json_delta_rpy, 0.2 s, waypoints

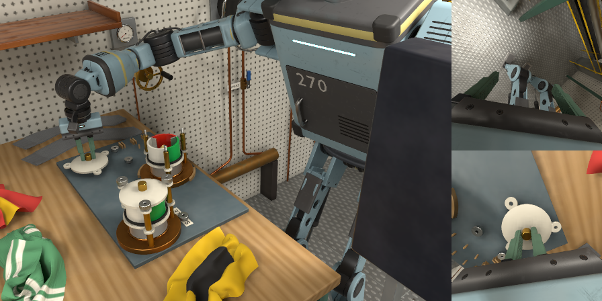R 541 -513 855, 0 0 -100, 92 -39 0, 19. L 154 221 708, 8 -29 -95, 37 -88 30, 110. Base. Camera 976 542 1487, -59 -63 -51, -72 69 -3

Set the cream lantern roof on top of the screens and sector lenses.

{"right": {"position": {"x": -1.0, "y": 2.0, "z": 46.0}, "rotation": {"roll": 0.0, "pitch": 0.0, "yaw": 1.0}, "grip": 0.08}, "left": {"position": {"x": -0.3, "y": -0.1, "z": -0.2}}, "base": {"forward": -0.2, "left": -0.1, "turn_left": 0.0}}
